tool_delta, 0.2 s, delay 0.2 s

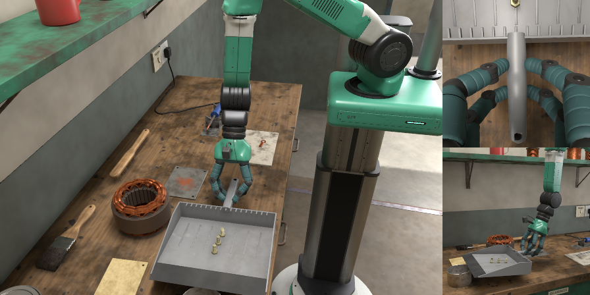R 7 642 728, -7 90 -44, -98 2 21, 15, tips 19 -15 146, 18 17 146, -18 16 146, -18 -14 145. Camera 724, -2 56 83, 100 3 0

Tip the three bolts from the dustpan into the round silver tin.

R518499476500489500485t500531482i500458472m500457472r500540474
